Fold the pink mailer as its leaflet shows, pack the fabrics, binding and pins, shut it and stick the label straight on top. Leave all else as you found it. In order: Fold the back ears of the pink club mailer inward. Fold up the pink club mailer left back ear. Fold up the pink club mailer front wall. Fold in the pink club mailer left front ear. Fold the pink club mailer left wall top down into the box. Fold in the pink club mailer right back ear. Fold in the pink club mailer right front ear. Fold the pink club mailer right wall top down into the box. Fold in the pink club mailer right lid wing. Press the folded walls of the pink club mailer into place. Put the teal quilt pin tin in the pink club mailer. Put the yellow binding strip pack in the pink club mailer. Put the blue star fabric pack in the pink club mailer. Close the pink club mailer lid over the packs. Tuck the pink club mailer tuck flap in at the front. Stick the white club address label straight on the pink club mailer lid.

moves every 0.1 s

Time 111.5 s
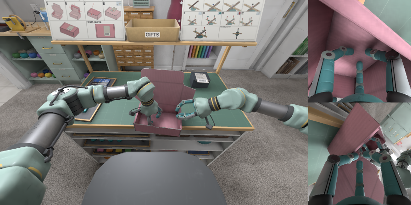C546 R534613340423562518436424487017t500488643i516509646m484509646e631569284 L499633347513599508420506560036t500524643i521488642m474485646e424574321 E500546

Rt500488505
Rt500486505
Rt500485506
Rt500484506
R499499498t500483507 L499514498
R501489498t500482507 L499515498
R507482497502497499500t500478506i503502500m497501500 L499516498
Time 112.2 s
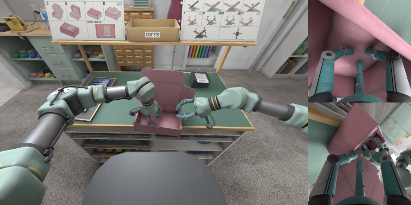C546 R534612340423562518436424487020t500483646i516509646m484509646e632569284 L499633347514599508420506560036t500524643i521488642m474485646e424574322 E500546

R517481495508494498500t500480504
R525483493513490497500t500483501i505503500m496503500
R530485491516488497500t500498499m497502500
R531486490517487497500t500507497i505503500m495503500
